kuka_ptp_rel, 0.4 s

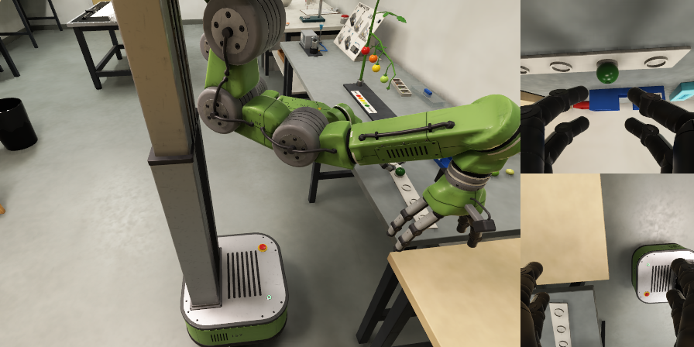R joints 33 -17 82 50 114 155 -96, 427 -420 974, 0 0 -100, -100 4 0, 126, tips 18 -74 147, 18 74 147, -18 74 147, -18 -74 147. L joints -32 -23 46 69 -15 -49 -45, 573 -13 857, 81 -13 -57, 19 98 4, 39, tips 18 28 147, 18 -27 146, -18 -27 147, -18 28 147. Torso joints 740. Base. Camera 48 -768 1456, 8 77 -63, 99 -10 -1

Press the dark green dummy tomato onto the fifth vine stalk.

R: PTP_REL {A1 0.04, A2 -0.21, A3 0.15, A4 0.11, A5 -0.01, A6 0.03, A7 -0.06}
L: PTP_REL {A1 1.81, A2 8.93, A3 -5.79, A4 -8.50, A5 -3.20, A6 6.61, A7 -0.23}
L: GRIP(39.5)
